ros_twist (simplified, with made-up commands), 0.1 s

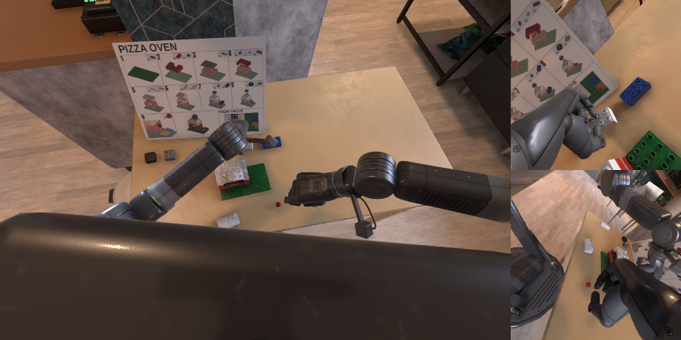R 223 -105 93, 0 1 -100, 0 100 1, 0, tips 17 37 106, 18 57 108, 6 44 74, -10 40 66, -21 39 59. L 421 80 43, 0 0 -100, -100 -4 0, 8, tips 17 -30 107, 18 -61 109, 7 -44 68, -10 -41 61, -21 -40 55. Base. Head 5 66. Camera 54 4 693, 39 4 -92, 9 -100 0

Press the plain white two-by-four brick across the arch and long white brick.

right_twist: {linear: {x: 0.000, y: 0.000, z: 0.000}, angular: {x: 0.00, y: 0.00, z: 0.00}}
right_gripper: {position: 0.000}
right_thumb: {thumb_x: 0.000, thumb_y: 0.000, thumb_z: 0.000}
right_index: {index_x: 0.000, index_y: 0.000, index_z: 0.000}
right_middle: {middle_x: 0.000, middle_y: 0.000, middle_z: 0.000}
right_ring: {ring_x: 0.000, ring_y: 0.000, ring_z: 0.000}
right_little: {little_x: 0.000, little_y: 0.000, little_z: 0.000}
left_twist: {linear: {x: -0.021, y: -0.002, z: 0.122}, angular: {x: 0.01, y: -0.08, z: -0.35}}
left_gripper: {position: 0.004}
left_thumb: {thumb_x: 0.000, thumb_y: 0.000, thumb_z: 0.000}
left_index: {index_x: 0.000, index_y: 0.000, index_z: 0.000}
left_middle: {middle_x: 0.000, middle_y: 0.000, middle_z: 0.000}
left_ring: {ring_x: 0.000, ring_y: 0.000, ring_z: 0.000}
left_little: {little_x: 0.000, little_y: 0.000, little_z: 0.000}
cmd_vel: {linear: {x: 0.000, y: 0.000}, angular: {z: 0.00}}
head: {pan: 0.00, tilt: 0.00}
